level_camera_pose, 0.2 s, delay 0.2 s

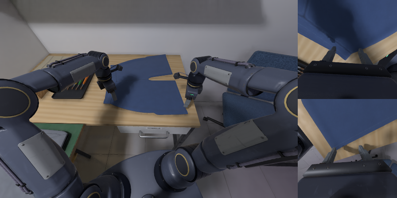R 213 484 375, 0 100 0, 30 0 95, 72. L -217 486 419, 0 100 0, 58 0 -81, 72. Base. Head -17 52. Camera 1337, 0 79 62, 100 0 0
R553621344500600500530500595072 L446622355500600500558500419072 B500500500 E500500

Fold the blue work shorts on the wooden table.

R550622340500600500510500600065 L441622355500600500535500406065
